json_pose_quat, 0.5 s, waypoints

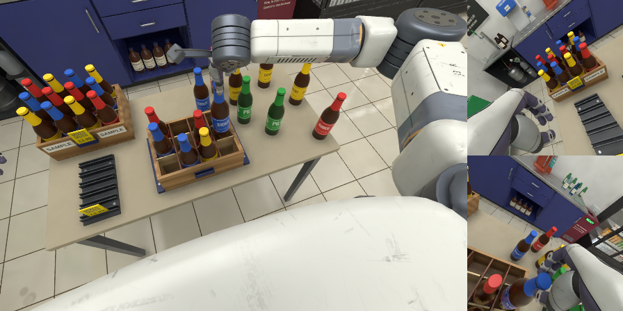R 563 -145 316, 2 3 -100, 98 -19 2, 20, tips 16 27 124, 25 62 125, 6 61 125, -10 43 56, -22 42 50. L 501 399 313, 0 0 -100, -98 -18 0, 13, tips 15 -33 125, 24 -61 126, 7 -61 126, -10 -40 66, -21 -39 59. Base. Head -20 61. Camera 113 -23 745, 46 -17 -87, -35 -94 0
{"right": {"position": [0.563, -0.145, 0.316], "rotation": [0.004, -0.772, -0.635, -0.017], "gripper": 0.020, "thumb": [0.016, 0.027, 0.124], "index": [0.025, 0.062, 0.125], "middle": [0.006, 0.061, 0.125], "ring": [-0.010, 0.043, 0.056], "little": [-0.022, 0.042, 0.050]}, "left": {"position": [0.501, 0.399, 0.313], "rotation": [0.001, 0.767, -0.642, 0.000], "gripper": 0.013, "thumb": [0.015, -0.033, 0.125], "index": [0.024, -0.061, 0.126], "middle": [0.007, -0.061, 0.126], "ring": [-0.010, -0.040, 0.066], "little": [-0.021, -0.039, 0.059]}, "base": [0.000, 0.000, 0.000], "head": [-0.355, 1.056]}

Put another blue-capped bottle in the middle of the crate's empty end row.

{"right": {"position": [0.563, -0.145, 0.245], "rotation": [0.004, -0.779, -0.627, -0.017], "gripper": 0.005, "thumb": [0.018, 0.051, 0.116], "index": [0.022, 0.049, 0.121], "middle": [0.006, 0.049, 0.119], "little": [-0.021, 0.042, 0.050]}, "left": {"thumb": [0.015, -0.034, 0.125], "index": [0.023, -0.060, 0.126], "middle": [0.007, -0.061, 0.125]}}
